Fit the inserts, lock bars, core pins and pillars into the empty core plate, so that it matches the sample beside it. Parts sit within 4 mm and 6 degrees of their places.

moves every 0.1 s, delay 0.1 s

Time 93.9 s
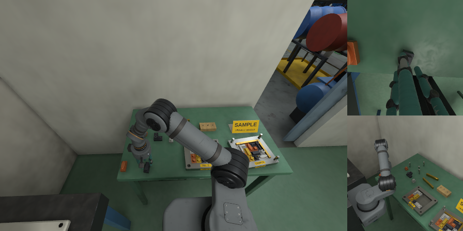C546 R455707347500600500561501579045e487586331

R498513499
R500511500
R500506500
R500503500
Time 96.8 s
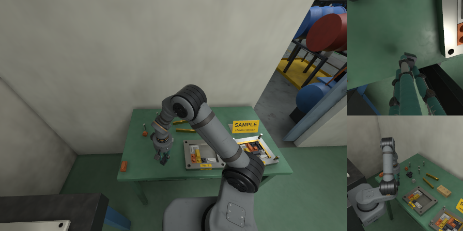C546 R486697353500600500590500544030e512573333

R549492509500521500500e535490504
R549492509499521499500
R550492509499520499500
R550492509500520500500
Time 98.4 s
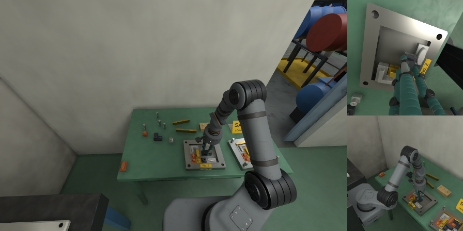C546 R551701366500600500589500454030e557573343

hold
R499499500
hold
hold
R500504499
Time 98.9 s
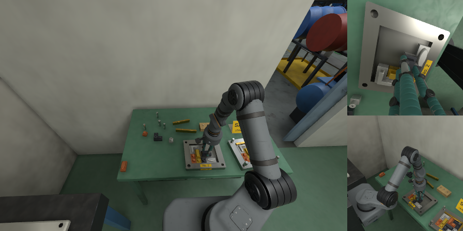C546 R551703366500600500589500455030e557575344

R500509499
R500513500
R500513500
R500509498
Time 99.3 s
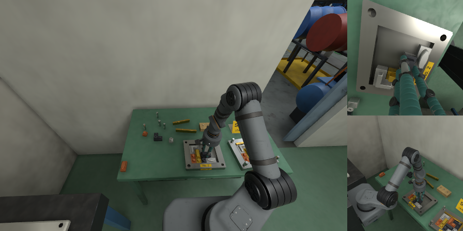C546 R551707366500600500589500455030e556578346

R499502498
R498499497
R498499497
hold
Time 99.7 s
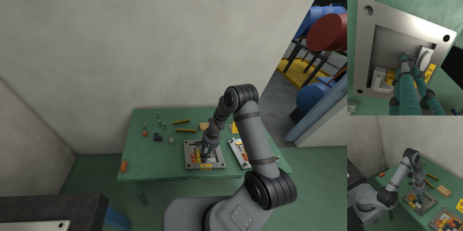C546 R550710366500600500589500455030e556580347

hold
R500499499
hold
hold
hold
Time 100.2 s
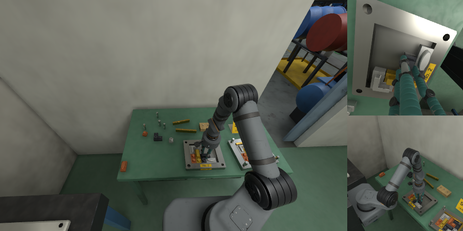C546 R550710365500600500589501455030e555580347

hold
R500499498
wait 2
R500500498500500500510
R500500498500500500503
R500497498499500500500
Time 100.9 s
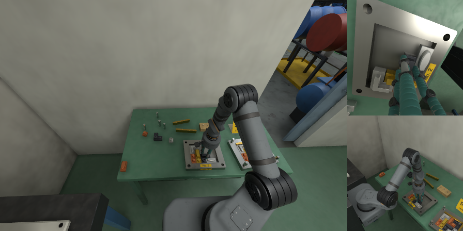C546 R550710365500600501589501455034e555580346

R500494499
R500491499
R500488499
R500489499
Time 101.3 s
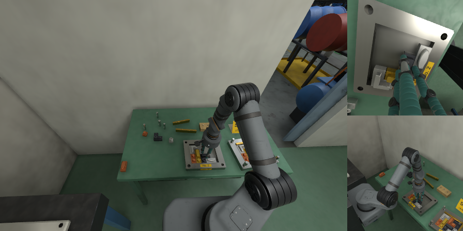C546 R550707365500600500589501455033e555578346

hold
hold
hold
hold
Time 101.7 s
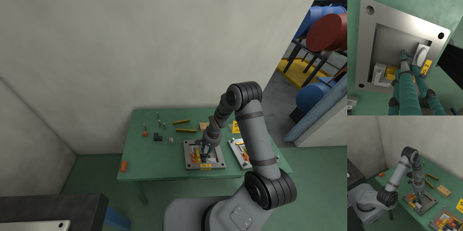C546 R550705365500600500589500455033e556576344

hold
R500499501
hold
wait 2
R496493500500500500510
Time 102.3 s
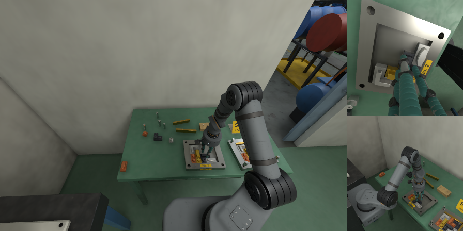C546 R550705365500600500589500455033e556576344

R490487499500499500500
R476486497500496500500
R461489495500494500500e474493491
R452494494500494499500e466498492
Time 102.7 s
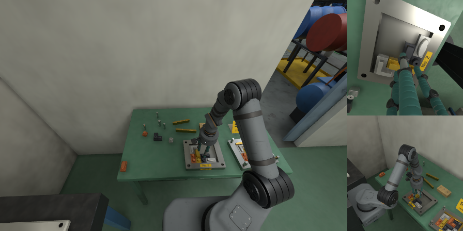C546 R542700364499600500591501458043e552572342

R448498493500493500500
R447500494500493500500
R447500494500493500500
R448500494500492500500
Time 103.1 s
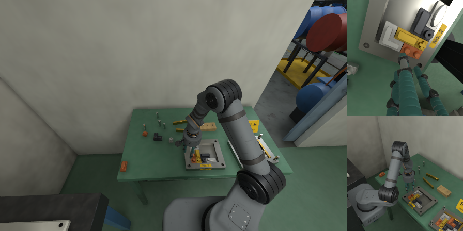C546 R519698361500600501595500468043e536572339

R447501493500492501500
R447501493499493501500
R448500494499493500500
R448500494500493500500
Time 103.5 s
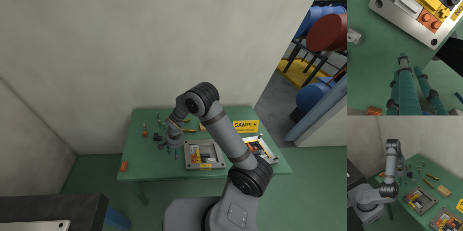C546 R496699358500600500598500479043e519574338

R447501494501493501500
R447501494500492501500
R448500494500492501500
R448500494500493501500
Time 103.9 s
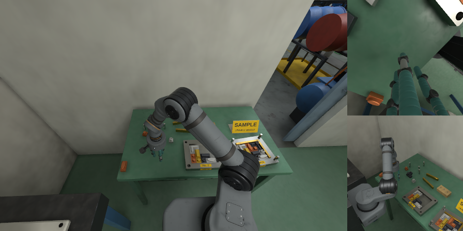C546 R472699355500600500600500491043e503577335

R447501494500493500500
R446501493501493500500
R446501493501492501500
R447500494500492501500
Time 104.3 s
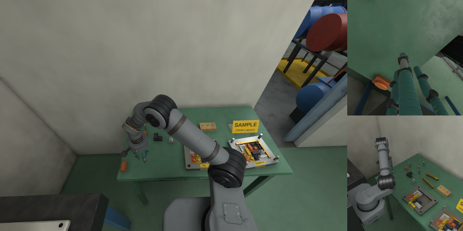C546 R449699352501600500600499502043e487583333

R448501494500493501500
R449504494501493501500
R452508494501494501500
R469514497501496501500
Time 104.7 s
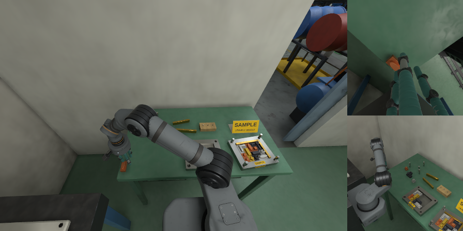C546 R426700348501600500599500513043e471591330

R487518499
R497514501
R500506501
R500502500
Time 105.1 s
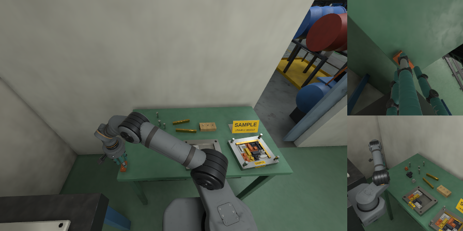C546 R419707348500600500599500515043e464599329

hold
hold
hold
R499506500
